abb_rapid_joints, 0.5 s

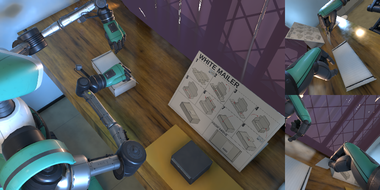R joints 69 15 -85 109 -15 -96 86, 531 63 161, 62 -3 -78, 78 -7 62, 0, tips 15 40 124, 17 50 125, 6 45 63, -10 43 56, -22 42 51. L joints 66 36 -35 67 88 -97 -72, 577 234 141, -1 1 -100, 2 100 1, 7, tips 15 -31 124, 16 -62 125, 7 -43 74, -10 -40 66, -21 -39 60. Torso joints 210. Base. Camera 120 -595 1185, 33 44 -84, 80 -60 0
T_ROB_R: MoveAbsJ [68.6,14.6,-84.9,108.6,-15.3,-96.3,86.4], vmax, fine, tool0;
T_ROB_R: g_MoveTo 0.0;
T_ROB_R: Set_thumb [14.8,39.7,124.3];
T_ROB_R: Set_index [16.8,50.2,125.2];
T_ROB_R: Set_middle [6.2,45.3,62.8];
T_ROB_R: Set_ring [-10.0,43.1,55.6];
T_ROB_R: Set_little [-21.8,41.5,51.1];
T_ROB_L: MoveAbsJ [66.5,36.3,-35.4,66.6,87.7,-97.1,-71.6], vmax, fine, tool0;
T_ROB_L: g_MoveTo 6.7;
T_ROB_L: Set_thumb [15.3,-30.9,124.4];
T_ROB_L: Set_index [15.7,-62.0,125.4];
T_ROB_L: Set_middle [6.6,-43.2,74.0];
T_ROB_L: Set_ring [-9.8,-39.8,66.2];
T_ROB_L: Set_little [-21.4,-39.4,59.7];
Set_torso [210.0];
Set_base [0.0,0.0,0.0];

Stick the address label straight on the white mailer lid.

T_ROB_R: MoveAbsJ [67.6,-8.4,-86.7,82.5,-19.1,-97.5,93.9], vmax, fine, tool0;
T_ROB_R: Set_thumb [17.8,49.7,121.3];
T_ROB_R: Set_index [17.8,42.7,123.0];
T_ROB_R: Set_middle [6.2,44.6,62.6];
T_ROB_R: Set_ring [-10.2,43.4,55.4];
T_ROB_R: Set_little [-21.2,40.9,51.2];
T_ROB_L: MoveAbsJ [66.5,36.4,-35.3,66.9,87.7,-97.2,-71.4], vmax, fine, tool0;
T_ROB_L: g_MoveTo 6.6;
T_ROB_L: Set_index [15.5,-62.3,124.8];
T_ROB_L: Set_ring [-10.0,-40.5,65.9];
T_ROB_L: Set_little [-21.2,-39.5,59.7];
Set_base [0.0,0.2,0.0];
